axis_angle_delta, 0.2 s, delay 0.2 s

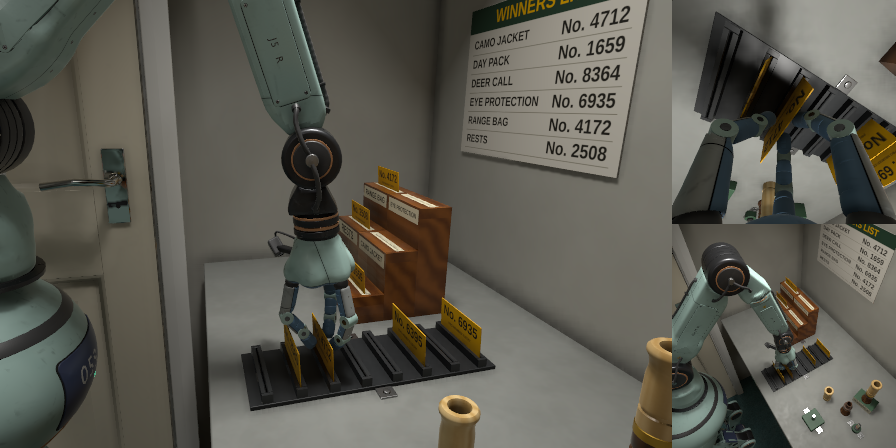R 385 -45 55, 8 0 -100, 100 0 8, 22, tips 0 -19 147, 16 9 146, -16 9 147. Base. Camera 232 -591 364, 28 93 -25, 96 -29 2

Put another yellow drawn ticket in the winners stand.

position: 0.0 0.0 0.0; gripper: 1.2; thumb: 0.0 0.5 0.0; index: -0.4 -0.2 0.0; middle: 0.5 -0.3 0.0
base: 0.0 0.0 0.0
